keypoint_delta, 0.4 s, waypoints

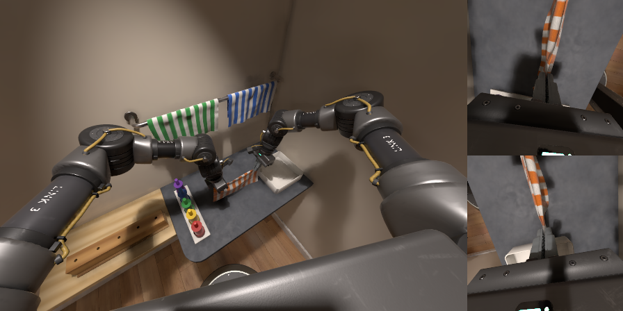R 113 641 477, -26 96 -8, -53 -7 85, 3. L -61 641 366, 11 98 15, 53 7 -84, 2. Base. Head -11 49. Camera 774, 0 75 66, 100 0 0

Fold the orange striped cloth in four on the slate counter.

R517524474494501507490497514 L517523474494501508490498515 B500500500
